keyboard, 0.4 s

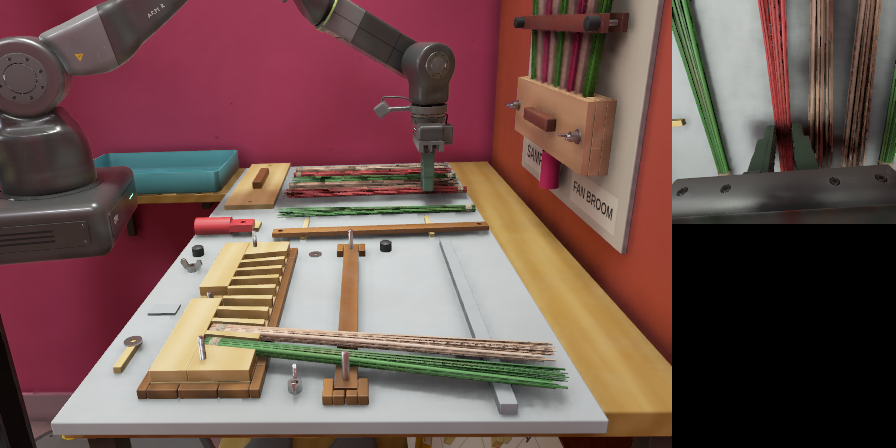R 166 303 1051, 0 100 0, 3 0 100, 18. Base. Camera 349, -1 34 94, 100 4 0

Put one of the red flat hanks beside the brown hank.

> a29 r32 s63 e24 x18
